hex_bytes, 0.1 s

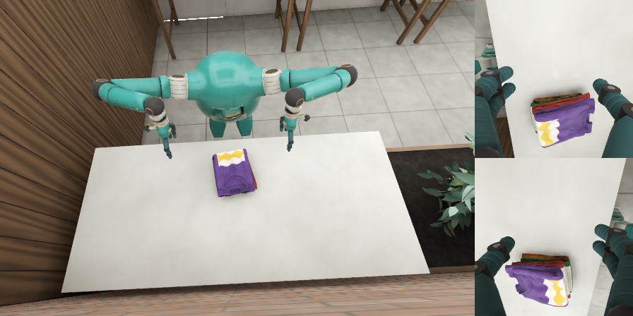R -339 947 525, 0 98 -18, -8 18 98, 101, tips 0 -60 146, 12 58 147, -12 59 147. L 189 950 553, 0 98 -18, 8 -18 -98, 101, tips 0 60 146, 12 -58 147, -12 -58 147. Base. Camera 1963, -3 90 43, 100 4 0

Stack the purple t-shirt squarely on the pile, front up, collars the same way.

83C83A7EF80E8007FF21E8007ED8008008168008008168008347CB7EA7F27F87FD2098008188008007E28008007E8800800800800
